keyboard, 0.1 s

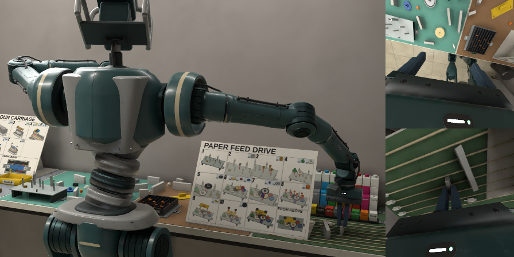R 504 568 1545, 0 100 0, -91 0 41, 8. L -315 294 1809, 0 100 0, 94 0 -35, 110. Base. Camera 1408, 0 17 99, 100 -1 0

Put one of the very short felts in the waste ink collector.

R> r14 s4 x8
